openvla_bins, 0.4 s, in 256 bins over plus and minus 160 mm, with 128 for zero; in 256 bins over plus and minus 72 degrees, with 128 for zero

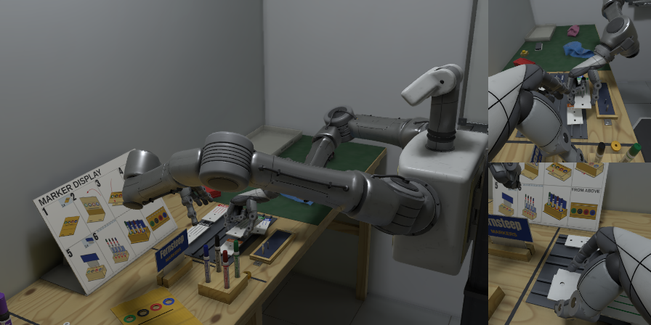R -24 205 1680, -27 96 -11, -84 -18 51, 31, tips 13 17 134, 16 78 135, 7 49 68, -11 47 60. L -116 129 1524, 52 82 25, -18 39 -90, 104, tips 9 10 133, 25 -112 135, 7 -113 135, -11 -113 131. Base. Camera 916, -3 -92 -39

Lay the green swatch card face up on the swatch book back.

188 132 124 129 128 128 38 128 128 128 128 128 128 128 128 128 128 128 128 128 128 128 128 128 128 255 128 128 128 128 128 128 128 128 128 128 128 128 128 128 128
